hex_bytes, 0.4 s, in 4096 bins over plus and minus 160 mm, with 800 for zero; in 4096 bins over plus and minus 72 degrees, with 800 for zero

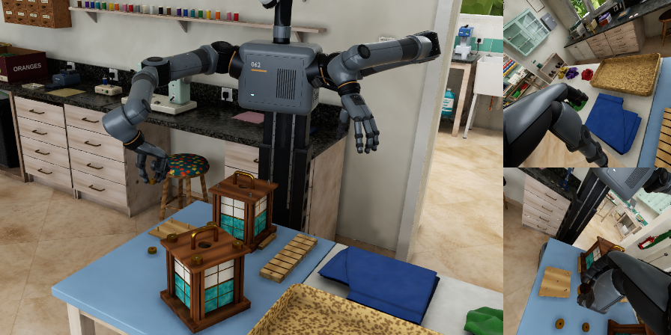R -287 591 1368, -2 100 -1, 83 3 55, 19, tips 17 28 124, 25 64 125, 6 63 124, -13 42 57. L 301 434 1311, -1 100 0, -43 -1 90, 96, tips 17 13 122, 29 -106 123, 6 -107 125, -18 -107 121. Base. Camera 824, 1 37 93, 100 -3 0

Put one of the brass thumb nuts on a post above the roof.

6ADB677CF80A7EF4E9F5E800800800800800800800800800800800800800800800800800800000800800800800800800800800800800800800800800800
